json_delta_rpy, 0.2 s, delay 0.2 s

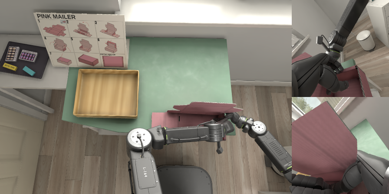R 499 -78 840, -6 98 -17, 98 2 -22, 54, tips 11 6 105, 18 73 105, 3 73 105, -11 74 102, -23 74 92. L 406 -101 858, 1 -2 -100, -37 93 -2, 28, tips 12 -19 104, 18 -59 105, 4 -59 105, -10 -60 102, -23 -62 92. Base. Camera 282 252 1829, 28 1 -96, 2 -100 0

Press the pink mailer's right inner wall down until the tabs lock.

{"right": {"position": {"x": 4.7, "y": -22.3, "z": 8.9}, "rotation": {"roll": -0.2, "pitch": 0.2, "yaw": -5.6}, "grip": 0.69, "thumb": {"thumb_x": 1.4, "thumb_y": 0.5, "thumb_z": 0.1}}, "left": {"position": {"x": 0.1, "y": 0.2, "z": 0.9}, "grip": 0.41}}
